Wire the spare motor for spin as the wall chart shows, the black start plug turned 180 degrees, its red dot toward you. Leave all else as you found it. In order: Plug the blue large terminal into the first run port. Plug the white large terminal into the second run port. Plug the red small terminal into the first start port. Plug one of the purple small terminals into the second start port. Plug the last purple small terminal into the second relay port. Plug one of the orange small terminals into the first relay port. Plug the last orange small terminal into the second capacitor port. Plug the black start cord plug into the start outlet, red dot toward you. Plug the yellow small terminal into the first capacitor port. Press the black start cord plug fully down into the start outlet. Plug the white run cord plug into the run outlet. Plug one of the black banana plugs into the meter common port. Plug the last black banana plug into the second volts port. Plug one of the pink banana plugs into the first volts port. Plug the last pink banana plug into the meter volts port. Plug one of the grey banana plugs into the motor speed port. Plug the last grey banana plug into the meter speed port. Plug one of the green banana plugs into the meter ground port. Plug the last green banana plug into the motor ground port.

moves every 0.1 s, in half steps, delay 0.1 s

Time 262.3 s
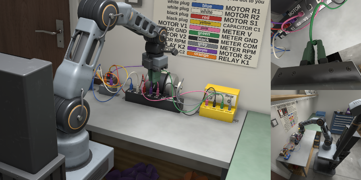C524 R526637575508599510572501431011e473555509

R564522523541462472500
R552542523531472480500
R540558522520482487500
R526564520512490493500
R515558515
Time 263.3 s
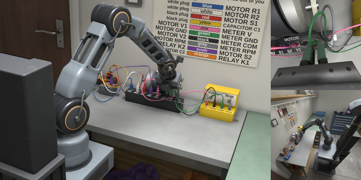C524 R543653584521585548591500458011e483561512

R498508499
R498510499
R500508500
R500508500
R500508500
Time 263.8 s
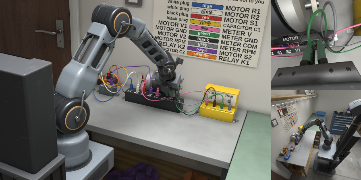C524 R543654584521585548591500458011e483561513

R500506500
hold
hold
R500510500
R500516500
R500522500
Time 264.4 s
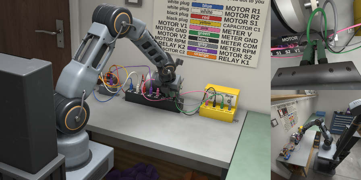C524 R543656584522585548591500458011e484562513

R500522500
R500528500
R500532500
R498532499
R498538499
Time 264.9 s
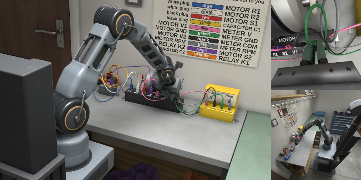C524 R543658584522584549591500458011e485563514

R498540499
R498538499493498504500
R498526499
R498514499
R498504501
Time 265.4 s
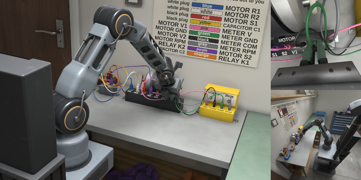C524 R543658584523583550591500459011e485563514

R498498501
hold
hold
R498498501500500500510
R498498501500500500508
